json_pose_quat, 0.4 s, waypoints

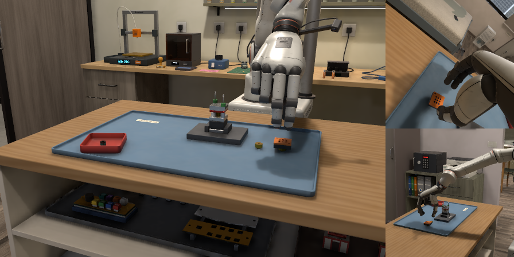R 695 207 91, 2 -1 -100, 100 10 2, 55, tips 21 27 177, 34 104 178, 9 104 178, -14 57 93, -30 55 84. Base. Camera 1500 342 312, -87 -40 -30, -42 91 1
{"arm": {"position": [0.695, 0.207, 0.091], "rotation": [0.008, 0.672, 0.740, 0.004], "gripper": 0.055, "thumb": [0.021, 0.027, 0.177], "index": [0.034, 0.104, 0.178], "middle": [0.009, 0.104, 0.178], "ring": [-0.014, 0.057, 0.093], "little": [-0.030, 0.055, 0.084]}, "base": [0.000, 0.000, 0.000]}

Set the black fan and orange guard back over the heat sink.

{"arm": {"position": [0.695, 0.207, 0.066], "rotation": [0.006, 0.653, 0.757, 0.009], "gripper": 0.050, "thumb": [0.022, 0.031, 0.176], "index": [0.034, 0.101, 0.178], "middle": [0.009, 0.102, 0.178], "ring": [-0.014, 0.058, 0.090], "little": [-0.030, 0.057, 0.081]}}
